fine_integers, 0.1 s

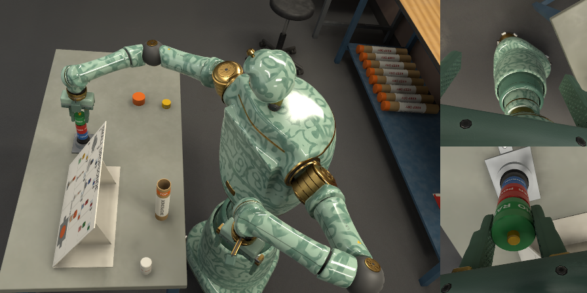R 514 -515 156, 2 1 -100, -88 47 -2, 39. L 342 288 328, 0 0 -100, 36 -93 0, 110. Base. Camera 785 649 1409, -42 -50 -76, -85 50 15
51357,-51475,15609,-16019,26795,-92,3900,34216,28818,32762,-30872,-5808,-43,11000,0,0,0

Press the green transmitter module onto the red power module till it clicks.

51379,-51464,13483,-16042,26826,-23,7,34372,28671,32735,-30854,-5803,-20,11000,-12,2,-3
